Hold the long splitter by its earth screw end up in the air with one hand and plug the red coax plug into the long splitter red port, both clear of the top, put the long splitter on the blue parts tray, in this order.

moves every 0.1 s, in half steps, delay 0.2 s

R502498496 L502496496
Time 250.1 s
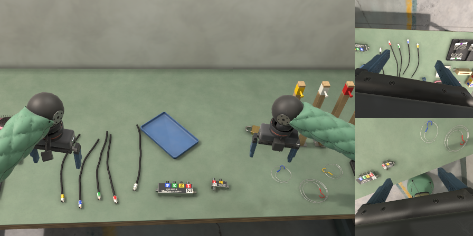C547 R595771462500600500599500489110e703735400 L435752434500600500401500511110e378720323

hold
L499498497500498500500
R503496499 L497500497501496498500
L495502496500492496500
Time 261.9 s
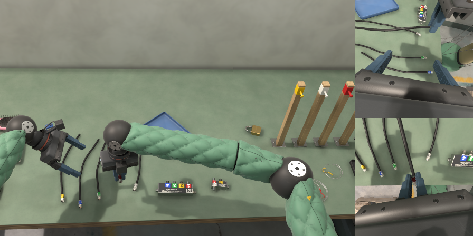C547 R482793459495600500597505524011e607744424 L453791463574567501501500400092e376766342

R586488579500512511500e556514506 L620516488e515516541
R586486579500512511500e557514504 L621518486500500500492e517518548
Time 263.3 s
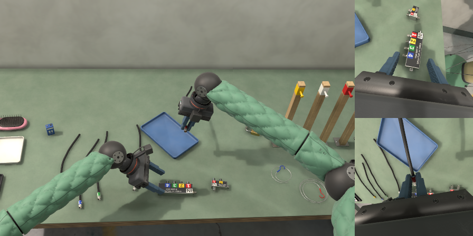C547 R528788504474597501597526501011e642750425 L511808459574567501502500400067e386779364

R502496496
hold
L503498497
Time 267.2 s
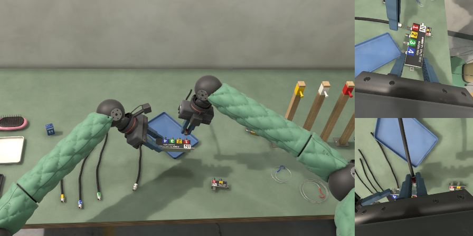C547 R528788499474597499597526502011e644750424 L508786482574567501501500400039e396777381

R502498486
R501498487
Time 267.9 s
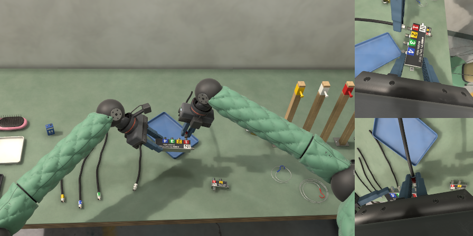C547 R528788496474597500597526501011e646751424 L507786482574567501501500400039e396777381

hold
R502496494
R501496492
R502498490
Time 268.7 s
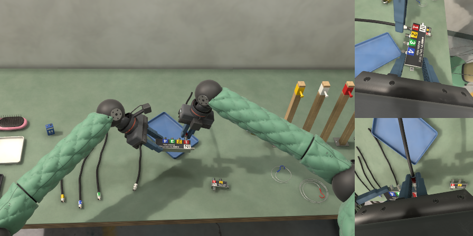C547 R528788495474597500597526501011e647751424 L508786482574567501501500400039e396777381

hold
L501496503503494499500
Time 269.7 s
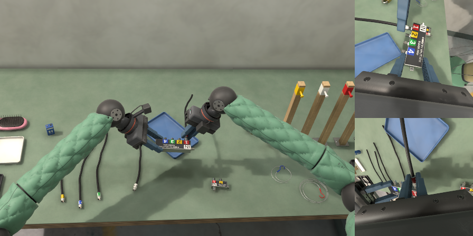C547 R528788494439579500579561500011e664774420 L508786482574567500501499400039e396777381

R496494490500498515500 L497494503
R498498490501498472500
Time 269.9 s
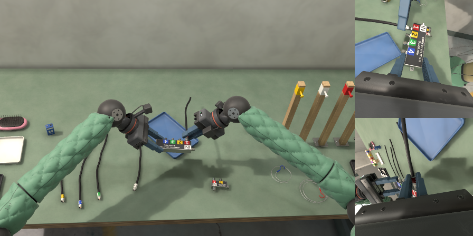C547 R527788493421562501562579500011e669786417 L508786482574568500501499400039e395776381

R499496491500498444500
R504498491499498430500
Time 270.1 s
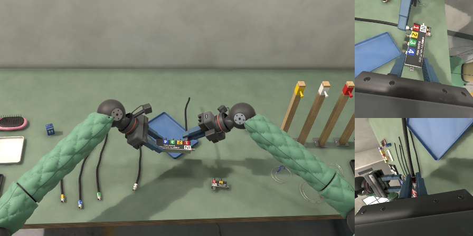C547 R527788493421562501562579500011e667781418 L508786482574567500501499400039e395776380

R506496492499500426500e405372530 Le506508507
R508496492498500428500e390384523
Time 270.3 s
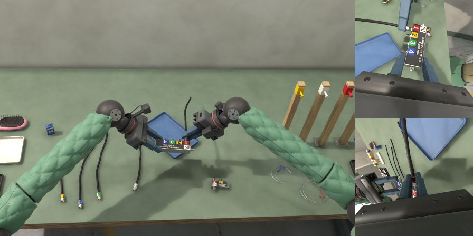C547 R527788493438579501579562501011e661767422 L507786482574567501501499400040e395776380

R507494494497500434500e387406516
R505494493499500452500e407442509 L503496503
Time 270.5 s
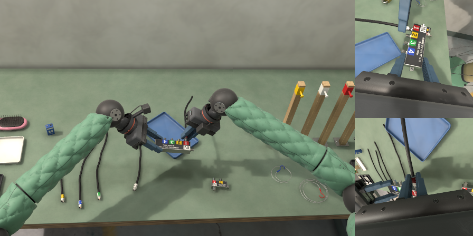C547 R528789493462593501593538500011e651753424 L507786482574567501501499400040e395776381

R503494493499500491500e473494502
R501494492499500532500 L505496504
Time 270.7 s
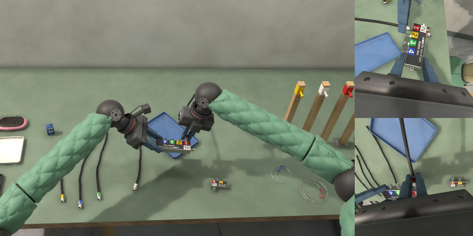C547 R529789493487599500599513500011e642745424 L507786482574567501501499400040e395776381

R499494493499500558500 L507496505
R495494491498498571500 L503494503
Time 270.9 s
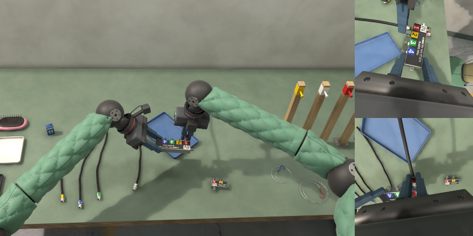C547 R528788493482598501598518500011e648749424 L507786482575567500501499400040e396777381

R491494490499498575500e574636479
R496494490499500574500e558640475
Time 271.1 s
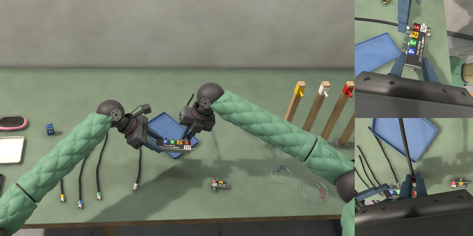C547 R528788493453588501588547500011e658761422 L508786482574567500501499400040e395776381

R496492490501500565500e538636472
R497494492500498552500e515616476 L501496503
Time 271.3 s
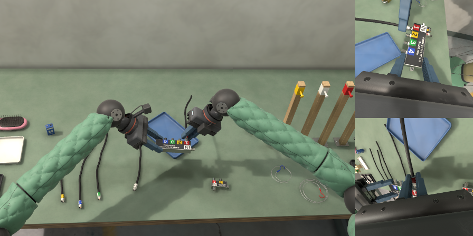C547 R527788493436577501577564500011e666775419 L508786482574567500501499400040e395776381

R497494492500498530500
R501496492
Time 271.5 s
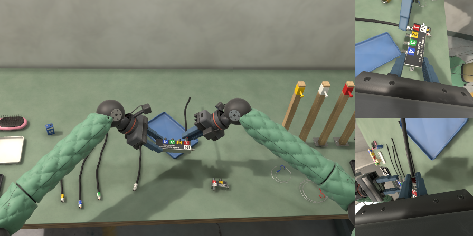C547 R527787493418557501557582500011e669787417 L507786482574567500501499400040e395776381

R499494491
R499496493499498502500
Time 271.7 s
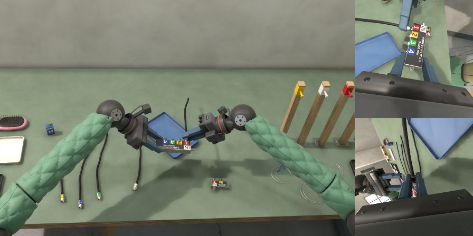C547 R527787493415553501553585500011e670790416 L508786482574567500501499400040e395776381

hold
R500496494 L502496505
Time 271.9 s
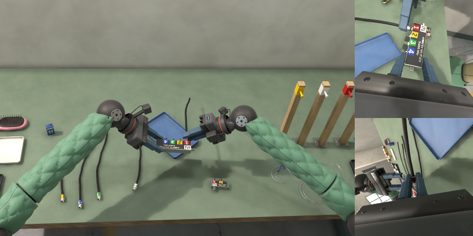C547 R527787492415553501553585501011e670790415 L508786482574567500501499400040e395776381

hold
L501494503
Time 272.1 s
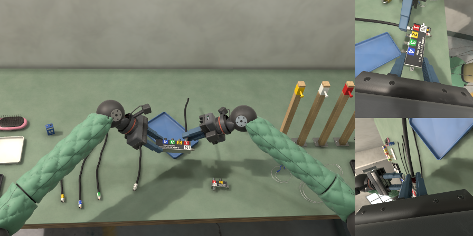C547 R527788493415553501553585500011e670790415 L508786482574567500501499400040e395777381

hold
hold
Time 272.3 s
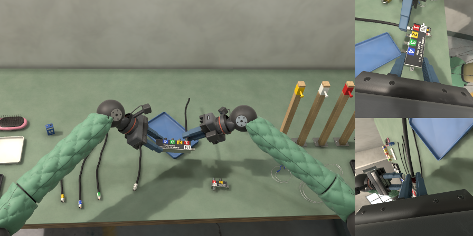C547 R527788493415553501553585500011e670790415 L508786482574567500501499400040e395777381

hold
R501496492499500482500
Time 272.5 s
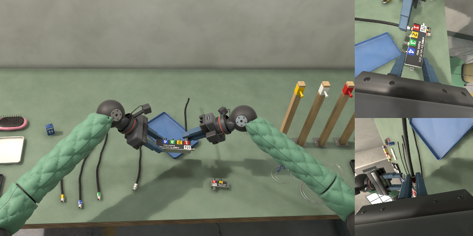C547 R527787493415553501553585501011e670790415 L508786482574567501501499400040e395776381

R502498490498500464500 L500496504502492501500
R500496489498500449500 L500494504
